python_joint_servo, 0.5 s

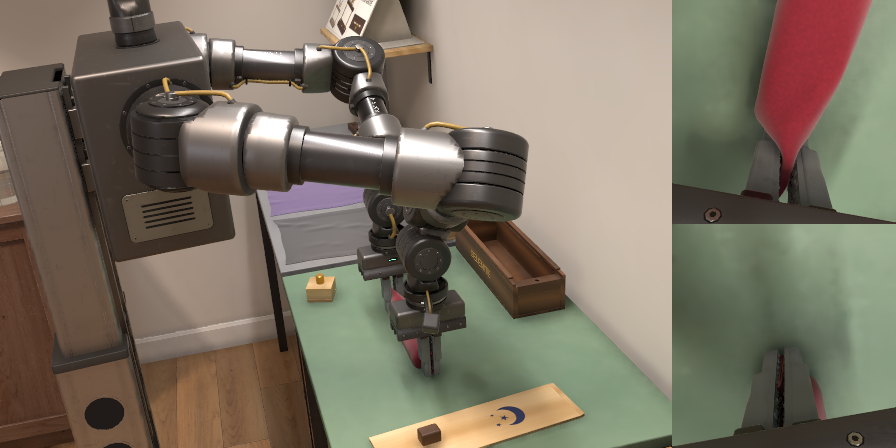R joints 83 30 -120 116 -61 -19 86, 402 -219 14, 0 0 -100, -100 6 0, 4. L joints 84 -6 -119 94 -62 -8 96, 413 -6 13, 0 0 -100, -100 5 0, 8. Torso joints 781. Base. Camera 41 -1227 749, 20 89 -40, 96 -27 -10
right.servo_j([1.454, 0.521, -2.100, 2.019, -1.067, -0.338, 1.495])
right.gripper.move(0.004)
left.servo_j([1.463, -0.098, -2.078, 1.635, -1.084, -0.135, 1.672])
left.gripper.move(0.008)
torso.move(0.781)
base.move(0.000, 0.000, 0.000)

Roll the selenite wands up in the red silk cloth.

right.servo_j([1.505, 0.518, -2.077, 2.052, -1.106, -0.295, 1.536])
right.gripper.move(0.002)
left.servo_j([1.509, -0.078, -2.046, 1.675, -1.112, -0.106, 1.687])
